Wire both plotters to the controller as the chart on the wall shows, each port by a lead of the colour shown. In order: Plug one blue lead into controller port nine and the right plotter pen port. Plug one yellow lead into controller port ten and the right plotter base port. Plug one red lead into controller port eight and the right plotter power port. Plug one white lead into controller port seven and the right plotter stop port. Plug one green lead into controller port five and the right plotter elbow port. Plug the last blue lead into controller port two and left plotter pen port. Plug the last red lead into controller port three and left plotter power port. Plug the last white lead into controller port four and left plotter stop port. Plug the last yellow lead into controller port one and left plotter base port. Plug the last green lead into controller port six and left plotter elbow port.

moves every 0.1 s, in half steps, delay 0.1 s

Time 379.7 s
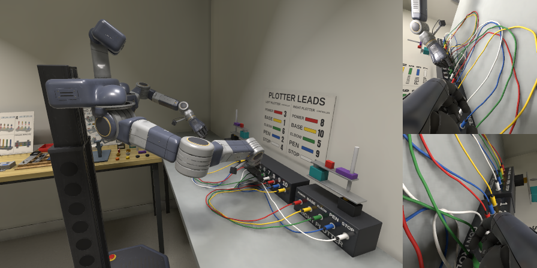C516 R563612461554583514471503596007t518530607i519560607m507545563r489543556l478542551e493552375 L502593543549586512472503596010t517471606i518435608m506457574r490460566l479461559e403521584

Rt502499500i500503501
hold
R498504500
R498506500t502500500
hold
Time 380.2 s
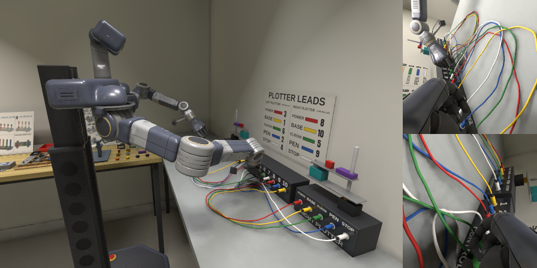C516 R563612461554583514471503596008t518530606i519560607m507545563r489543556l478542551e494551375 L502593542549586512472503596010t517471606i518435608m506457574r490460566l479461559e403521584

hold
Rt500505500i500497501m499499512r501497511l501497509
Ri500496501
hold
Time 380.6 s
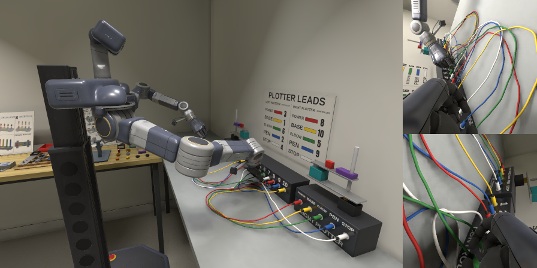C516 R563613461554583514470503595005t518532607i519559608m506543569r490541561l479540556e494552375 L502593542549586512472503596010t517471606i518435608m506457574r490460566l479461559e403521584

Rt500504500i500495500m500500503l500500502
Ri500495500
Rt500504499i500495499
Rt501505499i501495499
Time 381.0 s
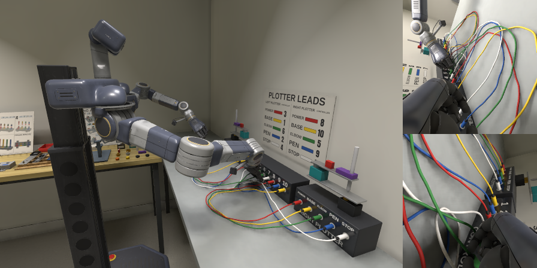C516 R563613460554583514471503596000t517534608i519554609m506543574r490540566l479539560e494552375 L502593542549586512472503596010t517471606i518435608m506457574r490460566l479461559e403521584

Ri500499500
Rt501504497i501496498r500500499
Rt502513492i502489492m500500497r500500497l500500498
Rt503520487i504482487
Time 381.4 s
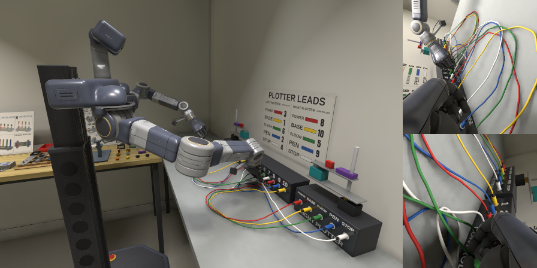C516 R563613460554583513471504596000t517535607i519553608m506543574r490540566l479539560e494552375 L502593542549586512472503596010t517471606i518435608m506457574r490460566l479461559e403521584

Rt503521487i504482486m500500497r500500497l501500497
R500500502m500500497r500500497
R505498503m500500497l501501497
R509496502t503521488m500500497r500500497
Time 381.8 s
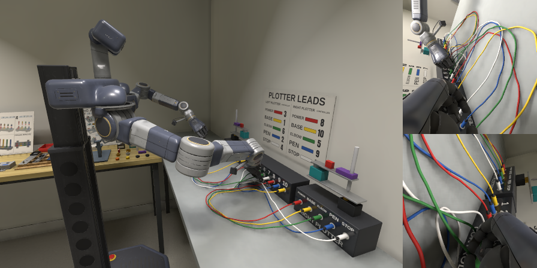C516 R563613461554583513471504596000t517536605i519550607m506543570r491540562l479539557e494552375 L502593542549586512472503596010t517471606i518435608m506457574r490460566l479461559e403521584

R513496502m500500497l500500498
R517496503m500500497r499500497l500500498
R521496502
R524496499m500500497r500501498l500501498
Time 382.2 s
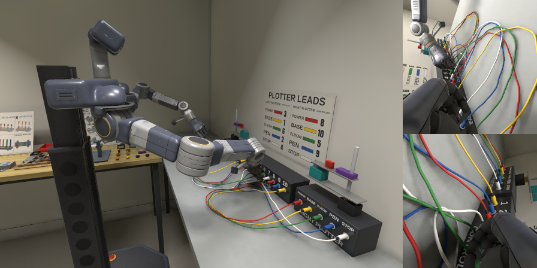C516 R564613461553583514470504595000t518537605i520551606m506543566r490540559l479540554e494552376 L501592542549586512472503596010t517471606i518435608m506457574r490460566l479461559e403521584

R526496499
R522496500
Rm500501499r499501499l500501499
hold
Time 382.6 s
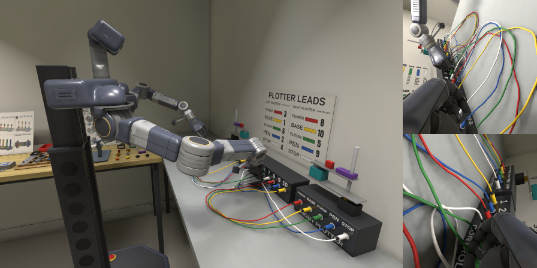C516 R565612461553584514470504595000t518537605i520551606m506543564r491541558l479541552e495553378 L501592542549586512472503596010t517471606i518435608m506457574r490460566l479461559e403521584

hold
R510498500500500498500t502518491i503485490
R500500500t501508497i501496496m500500502r500500503l500500501
R498498498500500500500t500497502i499509501m500499507r500499508l501498506
R496492499t500493501i498513501m500499510l500498504
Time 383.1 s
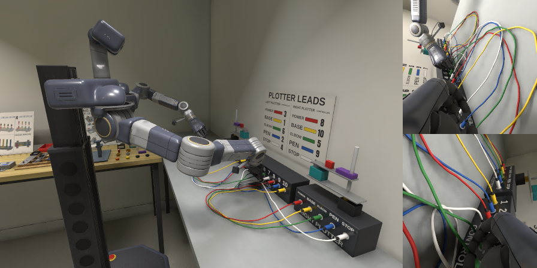C516 R565613461554583513470504595000t518537605i520551607m506544563r490541557l478542552e495552377 L502593542549586512472503596010t517471606i518435608m506457574r490460566l479461559e404521584

R487478496t500491502i498514501
R475464495t500492501i498512501m500500505r500500502l500500502e497472482
R464450491t500497501i499507501r500500502e493458473
R452444483t500501500i500500501e484456462
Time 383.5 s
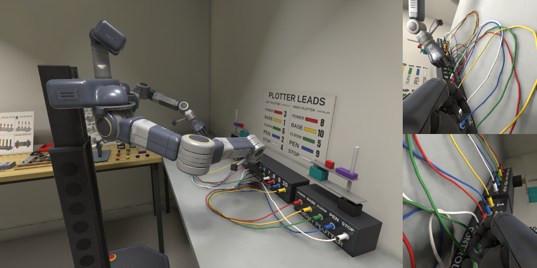C516 R562608461553583513470504595011t518529607i517566607m506543574r490540565l478540556e494549374 L502593543549586512472503596010t517471606i518435608m506457574r490460566l479461559e403521584

R443458470i500497500l500500502e472468452
R439472459e463478448
R435476451l501500501e457476445
R433476450i500499500e450476444
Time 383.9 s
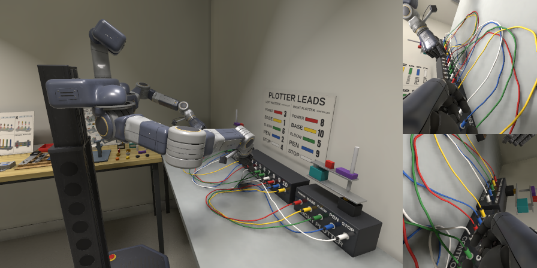C516 R550599455554583513470504595010t518529607i517566608m506543575r490540566l478540559e487541363 L502593543549586512472503596010t517471606i518435608m506457574r490460566l479461559e403520584

R438478453e450484451
R447480459e455488460
R457486470e461488469
R469490478e474490481
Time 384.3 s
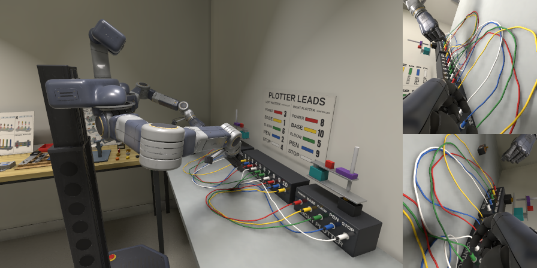C516 R537594444554583513470504595009t518530607i517565608m506543575r490540566l479540559e476536352 L502593542549586512472503596010t517471606i518435608m506457574r490460566l479461559e403521584

R483494487
hold
hold
hold
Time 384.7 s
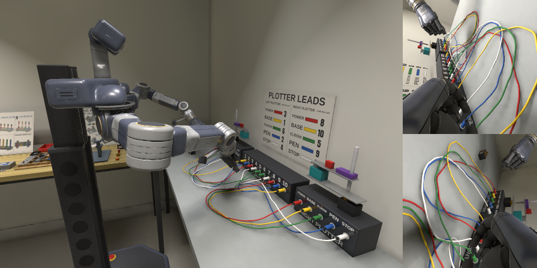C516 R533593441554583513470504595009t518530607i517565608m506543575r490540566l479540559e472535349 L502593542549586512472503596010t517471606i518435608m506457574r490460566l479461559e403521584

hold
hold
hold
hold
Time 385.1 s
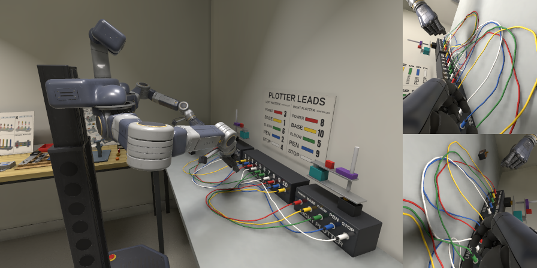C516 R533593441553583513470504595009t518530607i517565608m506543575r490540566l479540559e472535349 L502593542549586512472503596010t517471606i518435608m506457574r490460566l479461559e403521584

hold
hold
hold
hold
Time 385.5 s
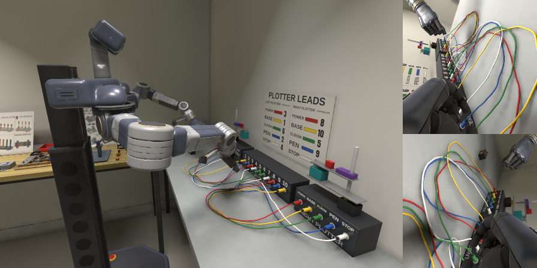C516 R533593441553583513470504595009t518530607i517565608m506543575r490540566l479540559e472535349 L502593542549586512472503596010t517471606i518435608m506457574r490460566l479461559e403521584

done
